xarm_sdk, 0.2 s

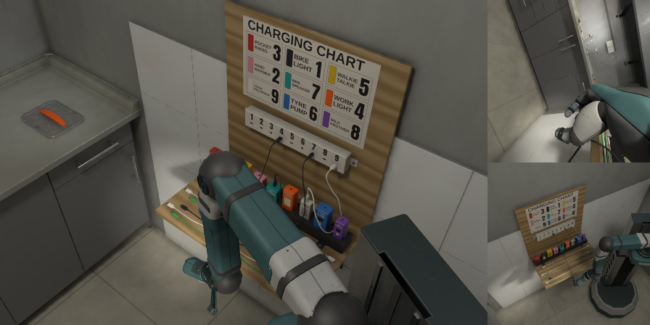R 161 -490 800, -29 -38 -88, 66 -74 10, 14, tips 15 26 125, 15 68 126, 6 43 74. Base. Camera 333 328 1989, -26 -69 -67, -94 35 0
arm.set_servo_cartesian([161.3, -490.1, 799.6, 173.2, 28.0, 38.7])
arm.set_gripper_position(125)
arm.move_thumb(15.2, 26.3, 124.5)
arm.move_index(15.4, 67.7, 125.6)
arm.move_middle(6.1, 43.2, 73.9)
base.move(0.0, 0.0, 0.0)

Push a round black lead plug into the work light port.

arm.set_servo_cartesian([148.9, -499.8, 793.8, 173.3, 29.8, 38.8])
arm.set_gripper_position(124)
arm.move_thumb(15.2, 25.9, 124.5)
arm.move_index(15.1, 67.7, 125.5)
arm.move_middle(6.0, 43.2, 74.0)
